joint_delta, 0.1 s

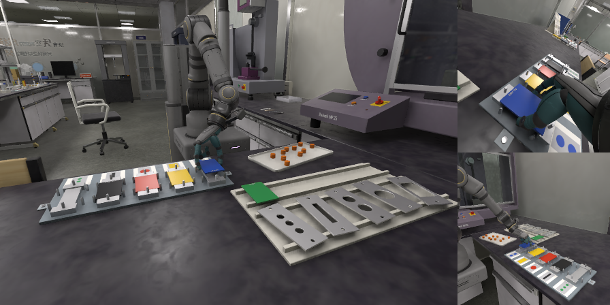R joints 24 10 27 132 108 -42 -30, 445 -83 843, 34 4 -94, 12 -99 0, 36, tips 13 6 104, 13 71 105, 6 37 53. Torso joints 459. Base. Camera 1055 -261 1112, -87 34 -35, 37 93 -1

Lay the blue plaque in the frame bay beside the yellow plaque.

R489529496496475483539485t501515499i501485499m500500500 B500500500
